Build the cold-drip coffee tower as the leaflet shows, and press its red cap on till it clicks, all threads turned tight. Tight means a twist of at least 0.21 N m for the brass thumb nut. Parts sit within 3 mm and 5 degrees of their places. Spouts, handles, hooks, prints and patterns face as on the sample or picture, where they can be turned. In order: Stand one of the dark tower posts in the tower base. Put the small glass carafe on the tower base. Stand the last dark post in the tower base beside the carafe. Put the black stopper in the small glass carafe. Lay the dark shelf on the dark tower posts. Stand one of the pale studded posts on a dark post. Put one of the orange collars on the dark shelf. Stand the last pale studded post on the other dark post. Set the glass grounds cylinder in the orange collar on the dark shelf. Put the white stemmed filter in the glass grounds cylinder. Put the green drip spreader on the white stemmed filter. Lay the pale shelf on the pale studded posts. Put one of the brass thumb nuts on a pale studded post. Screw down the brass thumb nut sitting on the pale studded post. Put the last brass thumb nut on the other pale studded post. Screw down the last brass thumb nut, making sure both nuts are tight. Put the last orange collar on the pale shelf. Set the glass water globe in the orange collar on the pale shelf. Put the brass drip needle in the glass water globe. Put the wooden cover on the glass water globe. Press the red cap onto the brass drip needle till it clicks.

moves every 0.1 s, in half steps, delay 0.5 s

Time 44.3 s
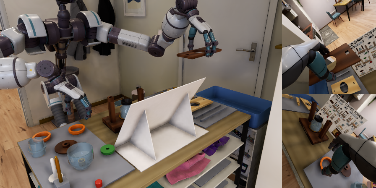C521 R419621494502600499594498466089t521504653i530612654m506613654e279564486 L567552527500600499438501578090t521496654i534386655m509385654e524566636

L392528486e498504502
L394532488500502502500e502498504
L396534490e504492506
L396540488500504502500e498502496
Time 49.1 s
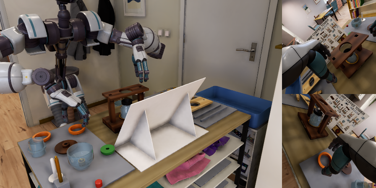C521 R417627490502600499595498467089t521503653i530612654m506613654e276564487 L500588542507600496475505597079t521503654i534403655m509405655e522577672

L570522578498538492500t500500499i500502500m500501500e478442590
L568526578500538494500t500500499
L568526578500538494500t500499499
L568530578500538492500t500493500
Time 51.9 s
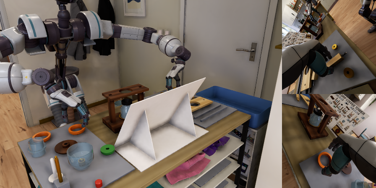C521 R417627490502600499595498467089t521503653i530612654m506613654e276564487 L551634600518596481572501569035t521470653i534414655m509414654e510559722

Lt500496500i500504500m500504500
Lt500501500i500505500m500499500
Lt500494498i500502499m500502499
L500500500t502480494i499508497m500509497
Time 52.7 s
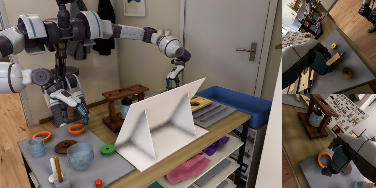C521 R416627490502600499595498467089t521503653i530612654m506613654e276564487 L551635600518596481572501569022t521464653i534422655m509421654e510559721

L444434466500492512500t503473490i498514495m499514494
L432440458502486520500t503470489i498516495m499515494
L428448456502482528500t504466487i498518494m499517493
L430454456502482532500
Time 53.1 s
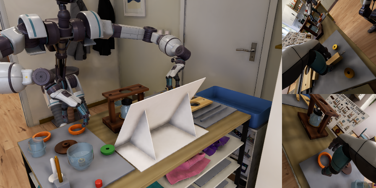C521 R417627490502600499595498467089t521503653i530612654m506613654e276564487 L550629599517597481572501570018t522460652i533422654m509422654e510557722

L432456456502480532500
L432458456502480532500m499517492
L432458458502480534500e506506488
L430458458502480534500
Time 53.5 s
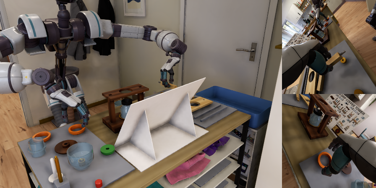C521 R416627490502600499595498467089t521503653i530612654m506613654e276564487 L538618593509598483566507574018t522460652i534422654m509422654e511555722

L432460458502478532500
L430462458502478532500
L430460458502480532500
L430460458502480532500
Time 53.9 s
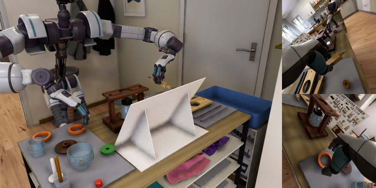C521 R417627490502600499595498467089t521503653i530612654m506613654e276564487 L522609583488598484552519583018t522460653i534422654m508422654e512558719

L430462458502480532500
L430464458502478532500e504506490
L430464458502478532500e504504490
L430462456500478532500e504508486
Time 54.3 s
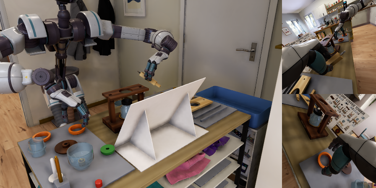C521 R417627490502600499595498467089t521503653i530612654m506613654e276564487 L507600575468593483533527590018t522460653i534422654m508422654e513560717

L432462454500480532500e506512482
L432464454502480532500
L434464452502478532500
L434466450502478532500
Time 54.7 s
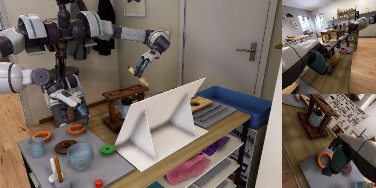C521 R417627490502600499595498467089t521503653i530612654m506613654e276564487 L489590564448583478509530595018t522460653i534422654m508422654e514563713

L436464446502478532500
L438466442502478532500
L442468438502478532500
L446470434502478532500
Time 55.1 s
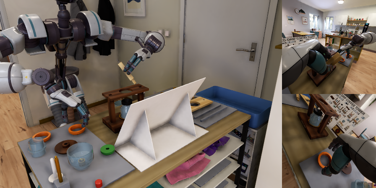C521 R417627490502600499595498467089t521503653i530612654m506613654e276564487 L474582554434569471488529595018t522460653i534422654m508422654e516565708

L458472426502478532500
L474476418502478532500
L500488410502478532500
L522500406502478530500e484572418
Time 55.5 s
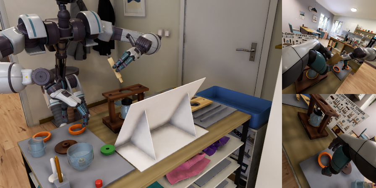C521 R417627490502600499595498467089t521503653i530612654m506613654e276564487 L461574542425553461468521592018t522460653i534422654m508422654e519570698

L534512406502482524500e482562422
L536520412500486518500e482550428
L526530436500490510500
L516536464
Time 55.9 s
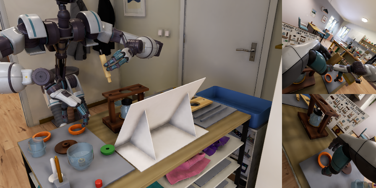C521 R417627490502600499595498467089t521503653i530612654m506613654e276564487 L454568527420538452453511588018t522460653i534422654m508422654e520578685

L508526486
Lt502473490i497515495m500514494
Lt502477492i498513496m500512495
hold
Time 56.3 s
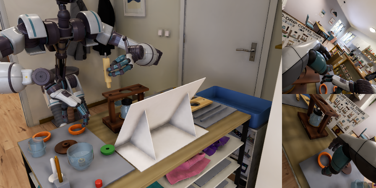C521 R417627490502600499595498467089t521503653i530612654m506613654e276564487 L461571507421524444443501582018t522460653i534422654m508422654e516592667

hold
L500504500
L498506502
L498508504500498500500
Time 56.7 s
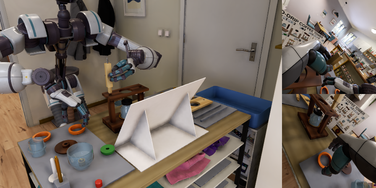C521 R417626490502600499595498467089t521503653i530612654m506613654e276564487 L462574505421524443442501581018t522460653i533422654m509422654e515594666

L498506502
L500506500
L500506500
L500510500
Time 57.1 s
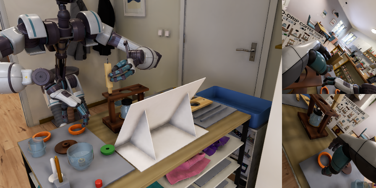C521 R417627490502600499595498467089t521503653i530612654m506613654e276564487 L462575505422525443441501581018t522461653i534422654m509422654e515594666

L500510500
L500510500
L500512502
L500512502
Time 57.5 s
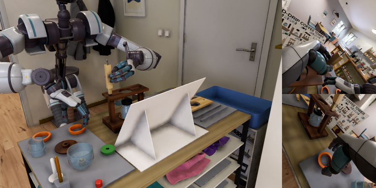C521 R417627490502600499595498467089t521503653i530612654m506613654e276564487 L462576505422525442441501581018t522461653i534422654m509422654e514595667

L500510500
L500508500
L500504500
hold
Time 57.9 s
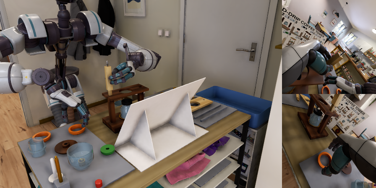C521 R417627490502600499595498467089t521503653i530612654m506613654e276564487 L462578506422525442441502581018t522461653i534422654m509422654e514596667

hold
L500504500
L500510500
L500514498502498500500
